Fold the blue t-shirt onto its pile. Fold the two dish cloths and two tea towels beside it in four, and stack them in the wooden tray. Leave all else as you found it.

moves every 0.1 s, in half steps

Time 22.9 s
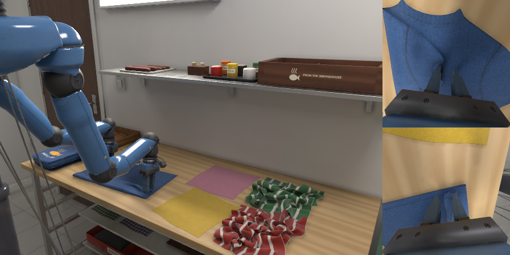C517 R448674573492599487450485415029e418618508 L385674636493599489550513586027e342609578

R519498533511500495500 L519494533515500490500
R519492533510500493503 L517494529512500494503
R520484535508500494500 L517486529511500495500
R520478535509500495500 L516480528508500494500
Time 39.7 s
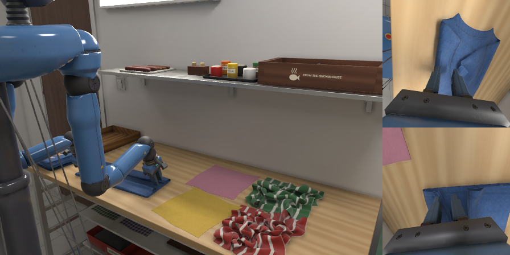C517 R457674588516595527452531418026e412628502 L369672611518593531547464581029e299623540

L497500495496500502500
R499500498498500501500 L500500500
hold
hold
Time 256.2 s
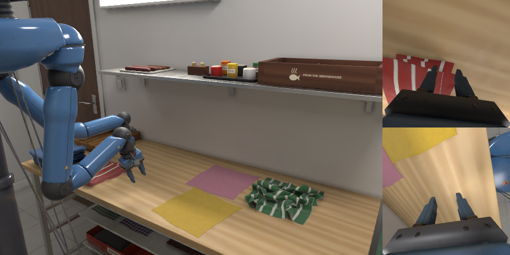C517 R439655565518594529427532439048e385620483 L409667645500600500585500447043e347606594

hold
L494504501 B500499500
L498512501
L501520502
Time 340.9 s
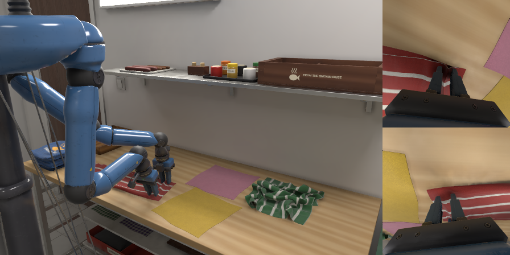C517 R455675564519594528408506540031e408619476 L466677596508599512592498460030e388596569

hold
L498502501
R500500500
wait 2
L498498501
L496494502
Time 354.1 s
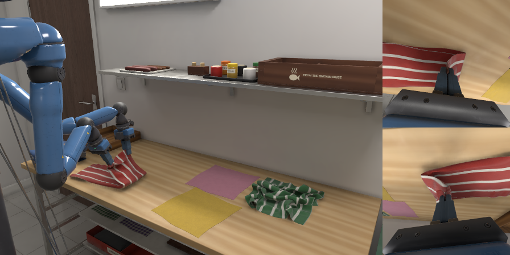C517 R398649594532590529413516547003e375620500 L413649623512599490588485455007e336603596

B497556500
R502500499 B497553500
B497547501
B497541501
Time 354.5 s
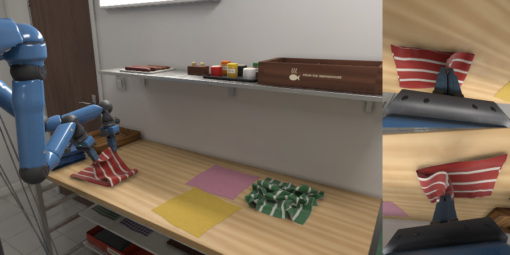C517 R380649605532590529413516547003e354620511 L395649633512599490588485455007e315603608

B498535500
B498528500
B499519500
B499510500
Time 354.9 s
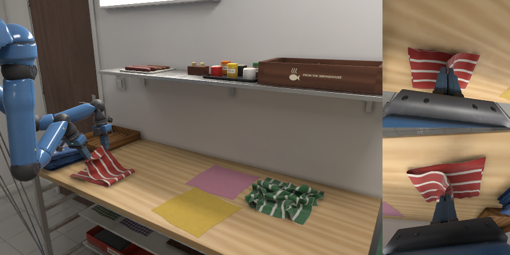C517 R368649611532590529413516547003e342620517 L383649640512599490588485455007e304603614

hold
hold
hold
hold
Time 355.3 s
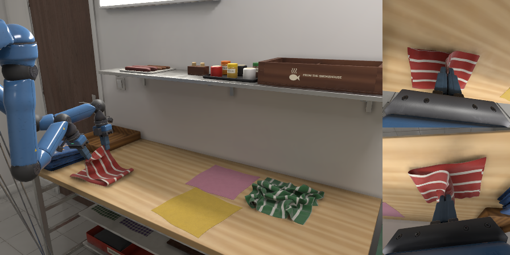C517 R369649610531590529413515547003e342620518 L384649639511599490588485455007e304603614

hold
hold
hold
hold
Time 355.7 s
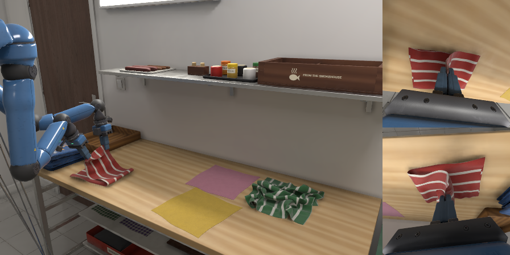C517 R368649611532590529413516547003e342620518 L383649640512599490588485455007e303603614

hold
R506492495 L504492495502500499500
R509484491501500497500 L508484494503498496500
R514476488 L514476488503498496500
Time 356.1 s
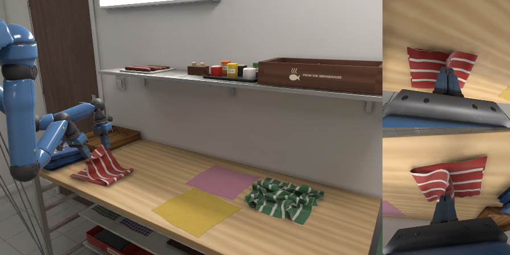C517 R369647610532590529413516547003e341620517 L384648639513599491588485456007e304603614

R521470485501498497500 L519470484504498495500
R530462480502498495500 L526464480505498493500
R536460474502498495500 L532460479507496492500
R541460474502498495500 L537460476507496492500
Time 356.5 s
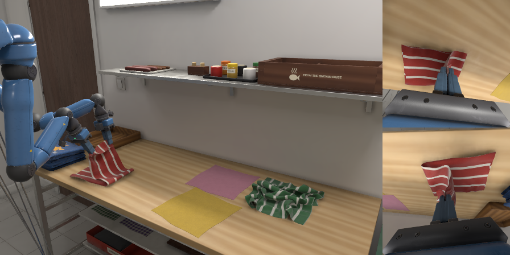C517 R377639605534589531413518545003e339619516 L391639634518598497589482457007e306602611

R542464476501498493500 L539464475507496492500
R543466475501498493500 L541466479507496492500
R546468476501498493500 L544468480507496492500
R550468479501498493500 L548470480507496492500
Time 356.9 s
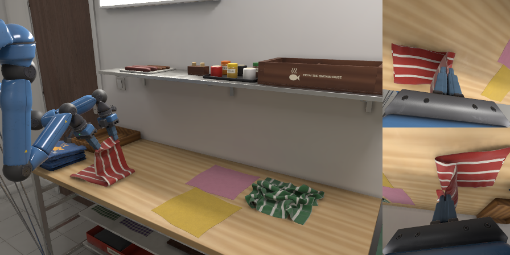C517 R387631599538587533413522544003e335619516 L400631629524597503589479459007e311598608

R552472480501498493500 L551472481507498492500
R554480479 L550478479506498490500
R555488476499498494500 L549488477506496490500
R554494474498498492500 L550496474506494490500
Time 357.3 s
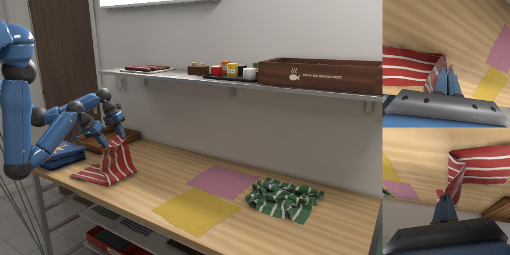C517 R399627594541585534413525542003e333620521 L412628624530595508588475460007e317593605

R552500473499498494500 L547500473508494489500
R545506474499498494500 L542504476507496492500
R535508477 L535508480505496493500
R528506484498498496500 L526506484
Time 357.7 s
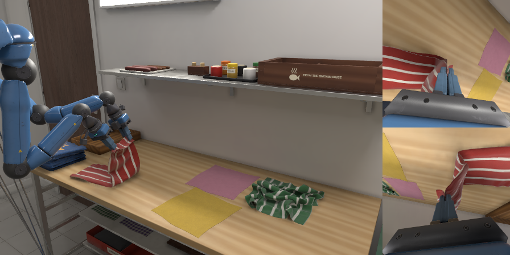C517 R408629589543584534413528541003e331620524 L420629619535593514588472462007e321589602

R519506488 L517506489503498496500
R508504494 L509502495
R502500499
L500500500499500498500
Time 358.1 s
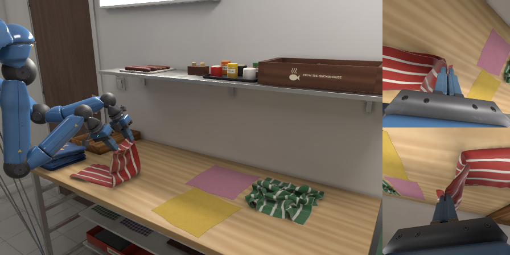C517 R410629588544583534413529540003e331620525 L422630618536592515588471462007e322588600

hold
hold
hold
hold
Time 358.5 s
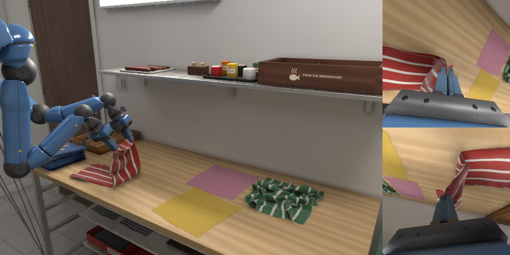C517 R410629588544584534413529540003e331620525 L422630618537592515588471462007e322589601

hold
hold
hold
hold
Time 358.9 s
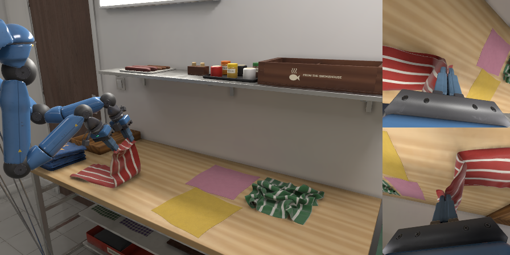C517 R410629588544584534413529540003e331620525 L422630618537592515588471462007e322589601

hold
hold
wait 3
R509498495 L507498496
R520496490499498498500 L513498491
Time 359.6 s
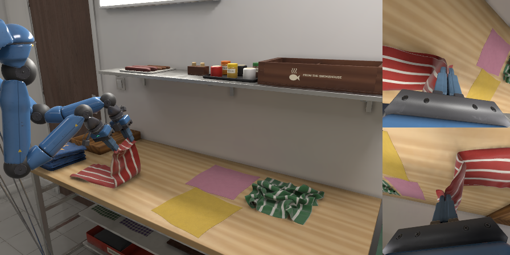C517 R411629588544584534413529540003e331620525 L423630618537592514588471462007e323588600

R527494486 L520500487501498497500
R530492484498498496500 L524502485503496496500
R530492484499498494500 L525500487502496495500
R527496486500498496500 L523502488502496495500
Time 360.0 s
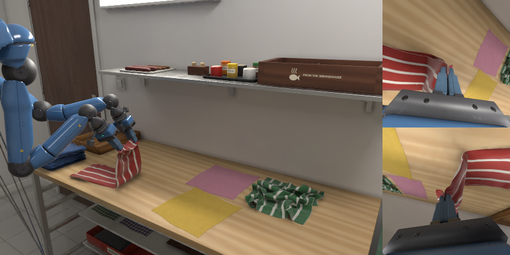C517 R417628584545583534413532538003e333621529 L428630615539591516588469464007e326584599

R516498492498498496500 L516504492502496495500
R507500496498498496500 L507506496502498495500
R498510501 L498510501
R489518506499502498500 L493510504497502499500
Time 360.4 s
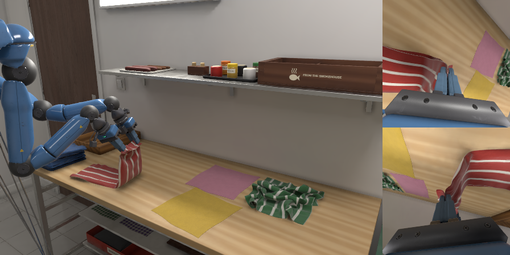C517 R420629583546582534413533537003e333621529 L430632614541589518588467465007e326584598

R488516506 L491510505
R488512504 L491508505498502501500
R494506501 L495504503
R498502501
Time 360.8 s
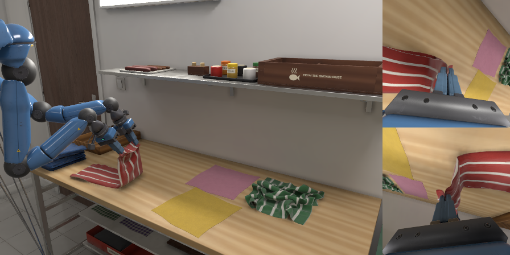C517 R417631584547582533414534538003e330620527 L428633615541590516587467464007e325585599

hold
R500500500
hold
hold
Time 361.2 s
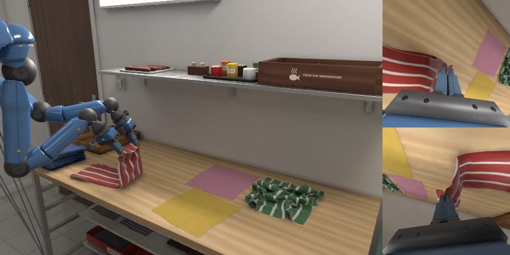C517 R418632584547582533414534538003e330620527 L428633615541590516587467464007e325585599

hold
hold
R493502504 L493502504497500499500
R483504506502502499500 L481504507497502499500
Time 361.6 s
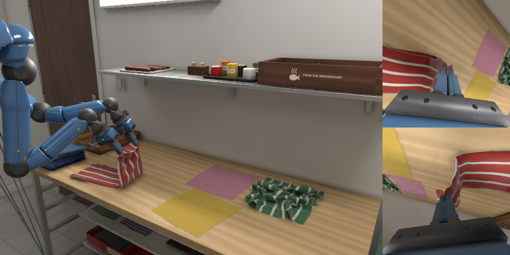C517 R417632585547582533414534538003e330620526 L427634615541590515587466465007e324586599

R472508512501502497500 L471506513496502500500
R464510517 L464508517495502498500
R456516518500502496500 L456514520492504497500
R450522521502502495500 L451520523490504498500
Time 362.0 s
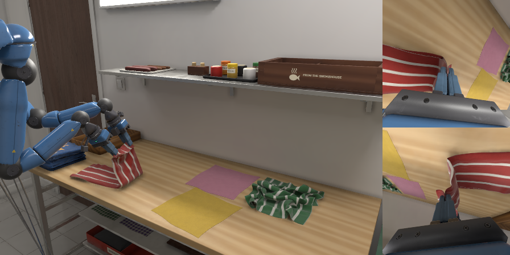C517 R408635589550580532416536539003e326618519 L419636619542590509586463464007e317594602

R451524523500502496500 L451522523490504498500
R453526522500502496500 L453524522490504498500
R455532521499502494500 L457528522489502497500
R456534520498502492500 L459534521488502495500
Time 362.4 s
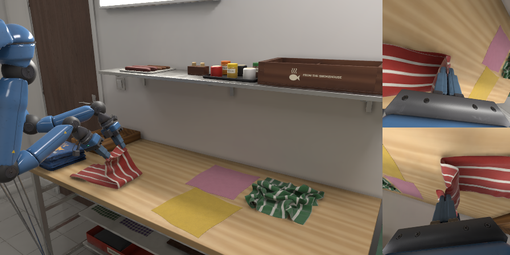C517 R397642594554578531418540541003e328616509 L408642624544590501584459465007e307602605

R459538521496502493500 L461538520488502495500
R463540519495502491500 L461540520488502495500
R463544519495502491500 L463542519487502493500
R463544519496502493500 L463544519486502494500
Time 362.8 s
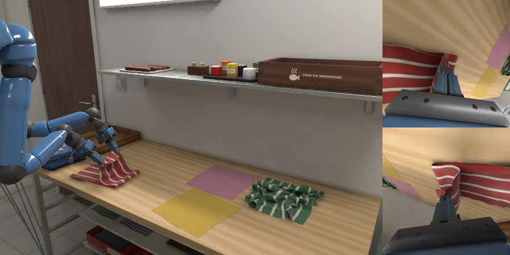C517 R389651598560575528422547541003e336616504 L400652629548587492582452468007e297608607

R461542520495502491500 L461542520487502493500
R461540520497502490500 L461540520487502493500
R460538518496502488500 L461538520486504491500
R458538519497502486500 L459536521487504489500
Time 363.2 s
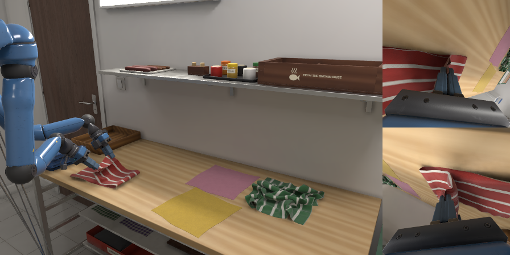C517 R380660602567570525427555541003e344617507 L391661633553583482578444472007e289612609

R457536522497502486500 L457534522487502489500
R457534522497504486500 L456532520487502489500
R456532520496504488500 L456530520487502489500
R456528520496502488500 L457528522490502489500
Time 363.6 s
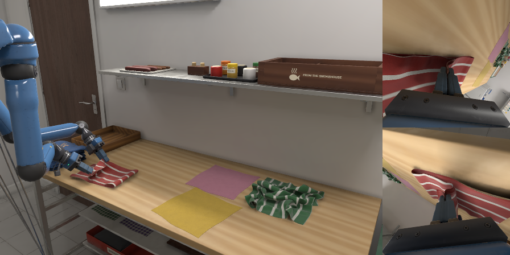C517 R370668607575563522434563541003e348620517 L381668638560575474572435476007e280615610

R461522520497502490500 L461522520493502490500
R466516517498502492500 L466516517495500494500
R474512511 L475510513495500496500
R482508509498500496500 L481506507
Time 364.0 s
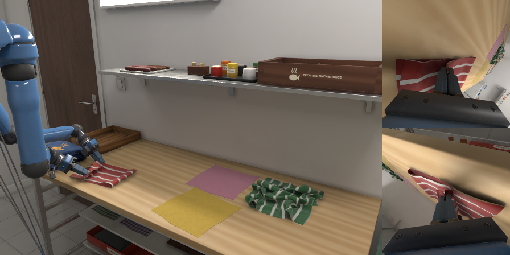C517 R364671611578559520438567541003e347621526 L375671642563571470568430479007e276617611

R491504505 L490504503499500498500
hold
L500500500
hold
L498500501
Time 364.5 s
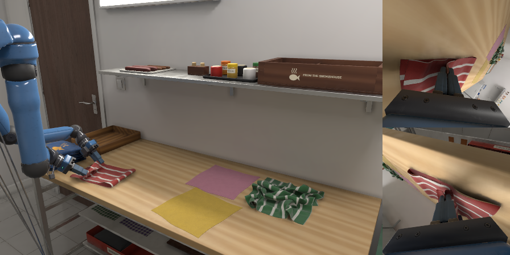C517 R363671611578559520439568541003e347621527 L374671642564571470568430479007e275617610

L492500502500498500500
R497498499500496500500 L485500506500496500500
R497498499500494500500 L480500508500496500500
R498498501500496500510 L481500507500496500505
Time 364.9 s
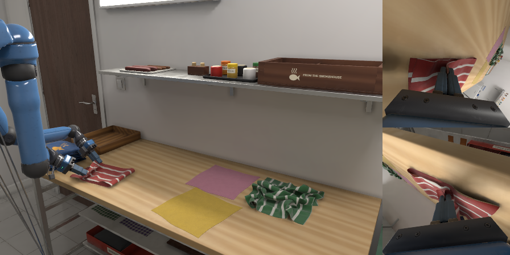C517 R363671611578559522438568539003e347621526 L370672643564571472569430480007e272618609

R498498501500498500508 L488500504500496500500
hold
hold
hold
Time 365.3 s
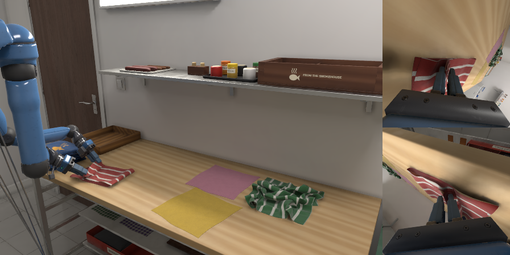C517 R362671611578559523437568538011e348621526 L370672644565571473569430481012e271618609

hold
R500500500500500500511 L500500500500500500511
hold
hold
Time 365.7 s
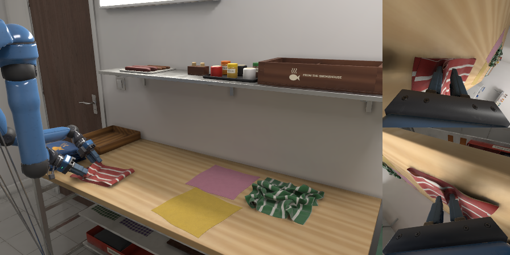C517 R362671611578559523437568538022e348621526 L370672644565571473569430481023e271618609

hold
hold
R492500502501500506500 L494500501503504505500
R485502506505500513500 L487502505505506513500
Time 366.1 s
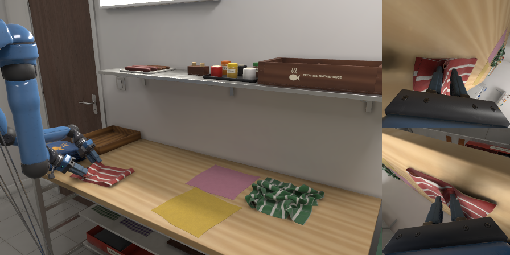C517 R361671612576561523435565539022e348621526 L369672644562573473571432479023e271618609

R478504509506502515500 L481504507506506515500
R472504512504502516500 L476504510506506515500
R471502513504500516500 L475502513505504518500
R472502512504498516500 L477502512505502518500
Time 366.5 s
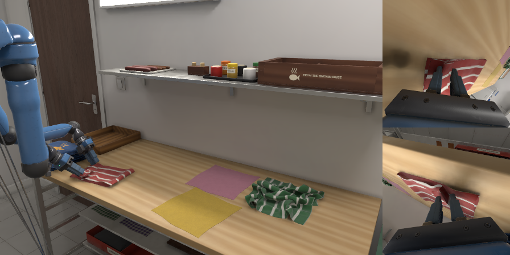C517 R356672614569568524429557541022e347621527 L364673646553581473577441475023e273618610

R474504511504496516500 L480502508506502515500
R474502511506496515500 L480502508506502515500
R474502511506496515500 L480502508506502517500
R474502511504496516500 L480502508506500517500
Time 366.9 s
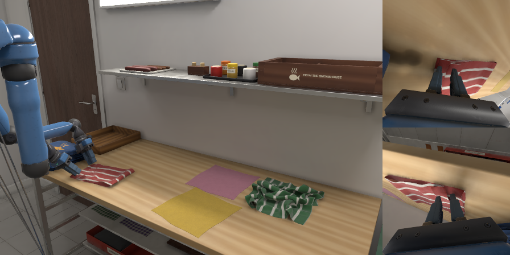C517 R350673617558576529421545541022e347621527 L359673649541588477584454471023e274617611

R477500512504496516500 L480500510506500517500
R478498514506496517503 L482496509506500517500
R478490514507496519500 L482490509507500519500
R480484513505494518500 L484484508507502519500
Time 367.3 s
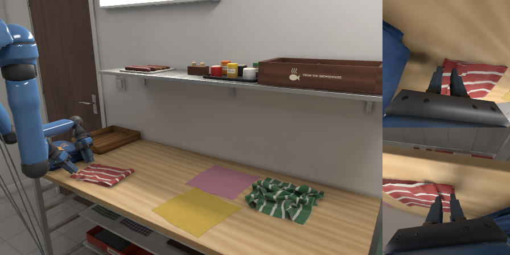C517 R344671620547581535414532540022e348621526 L355672651528594482589468468023e275617611

R488488506503496510500 L491488505504502512500
hold
R498500501
hold
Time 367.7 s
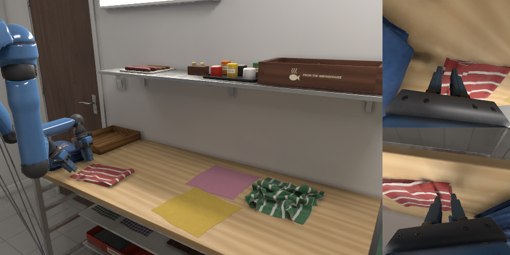C517 R343671621544582536413530539025e348621525 L354671651525595483590471468023e277616612

hold
hold
R509500491491502514508 L513500500505502506510
R517502485480504526517 L525502501510506511519
R520502483476506528500 L529502499511508512500
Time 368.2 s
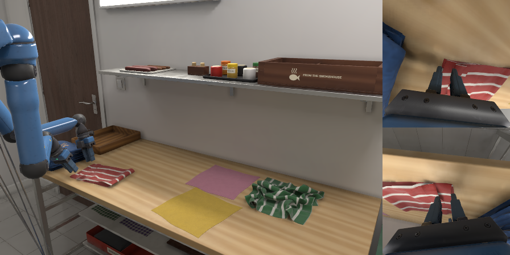C517 R345671619539587531411525539025e347621525 L356671651522596485590474466023e280615613

R520502483476506528525 L529502499514508513528
R520500483477504530500 L530502500514508513500
R517498485480504526500 L525502501511506512500
R509500491488502515500 L516500501506504508500
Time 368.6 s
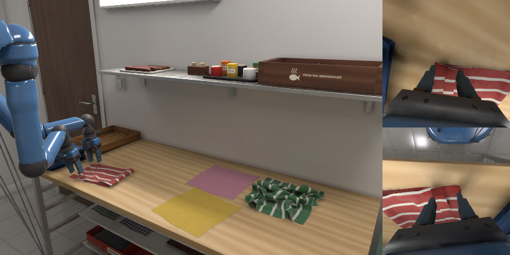C517 R350671615516598512409511539050e344621529 L363672651510599494590488458051e288611614

R503500496
hold
hold
hold
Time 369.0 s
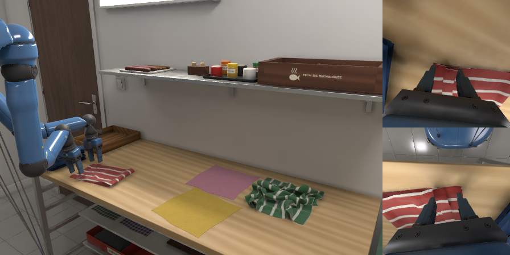C517 R350671615514598510408509539050e344621529 L364672651509599495590490457051e289611614

hold
R500506500 L497504499
R498512501 L495510498
R497516499 L493516499
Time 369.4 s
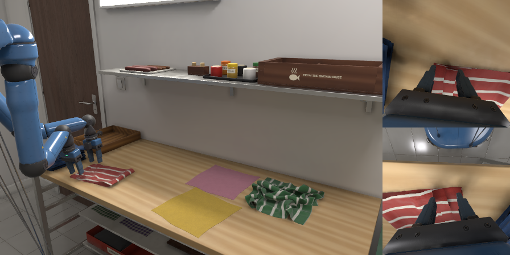C517 R350673615514598510408509539050e344621529 L363673651509599495590490457051e289611614

R497518499 L493518499
R497518499 L497518499
R500514500 L500516500
R500510500498500501500 L500510500
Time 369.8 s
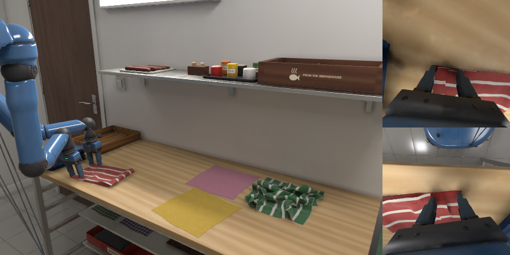C517 R349676615515598510408510539050e344621529 L363676651509599495590490457051e289611614

R500506500 L500506500
hold
hold
L500500500
